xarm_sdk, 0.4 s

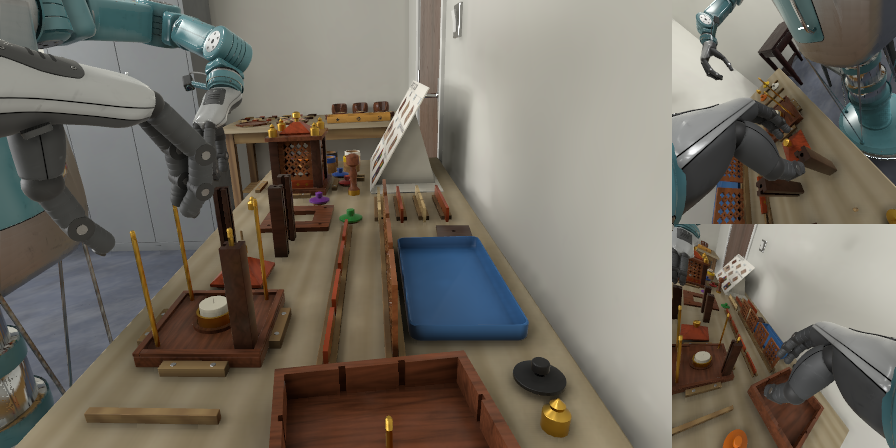R 423 -206 1058, 2 36 -93, 74 62 26, 47, tips 15 16 124, 24 78 126, 6 78 126. L 313 250 990, 0 -1 -100, -1 100 -1, 50, tips 15 -14 125, 24 -79 125, 6 -80 125. Base. Camera 590 -494 1153, -9 94 -34, 100 8 -5
right.set_servo_cartesian([422.5, -206.0, 1058.3, 164.5, -14.5, 134.1])
right.set_gripper_position(414)
right.move_thumb(14.9, 16.2, 124.1)
right.move_index(24.0, 78.0, 125.6)
right.move_middle(6.3, 78.0, 125.6)
left.set_servo_cartesian([312.6, 250.2, 990.1, -179.4, -0.1, -179.3])
left.set_gripper_position(445)
left.move_thumb(15.0, -14.2, 124.6)
left.move_index(23.9, -79.4, 125.3)
left.move_middle(6.5, -79.5, 125.4)
base.move(0.0, 0.0, 0.0)

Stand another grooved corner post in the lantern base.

right.set_servo_cartesian([422.5, -205.9, 1058.6, 164.5, -14.5, 134.1])
right.set_gripper_position(419)
right.move_thumb(15.0, 15.9, 124.1)
right.move_index(24.0, 78.5, 125.5)
right.move_middle(6.3, 78.5, 125.6)
left.set_servo_cartesian([311.5, 253.3, 989.3, -179.6, -0.3, -178.9])
left.set_gripper_position(448)
left.move_thumb(15.1, -13.9, 124.5)
left.move_middle(6.4, -79.6, 125.4)
base.move(-0.1, 0.2, 0.0)
